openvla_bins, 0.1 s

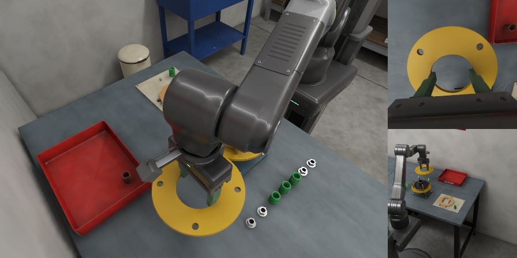R 9 111 476, 1 64 77, -65 -59 49, 69. Base. Camera 581, -1 -64 -77

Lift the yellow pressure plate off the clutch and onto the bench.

126 143 138 128 128 128 197 128 128 128
